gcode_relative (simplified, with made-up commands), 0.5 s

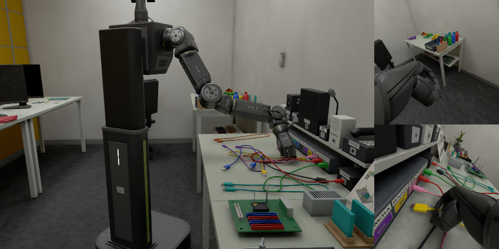R 61 -742 8, 11 -32 -94, -94 -33 0, 0, tips 15 33 90, 16 44 92, 5 37 58, -8 34 52, -18 34 47. L 419 303 261, 4 -50 -87, -100 -9 0, 0, tips 14 -36 90, 16 -45 92, 5 -37 57, -8 -35 51, -18 -34 46. Base. Camera -1089 -880 404, 85 47 -22, 48 -88 -1

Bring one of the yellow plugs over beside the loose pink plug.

T1 G91 G1 X11.0 Y9.1 Z20.8 A-4.3 B-1.7 C5.2 S0.0
T1 M100 (middle) 0.1 0.1 -3.1
T1 M100 (ring) 0.2 -0.1 -3.8
T1 M100 (little) -0.7 -0.5 -2.8
T2 M100 (index) 0.4 -1.6 0.1
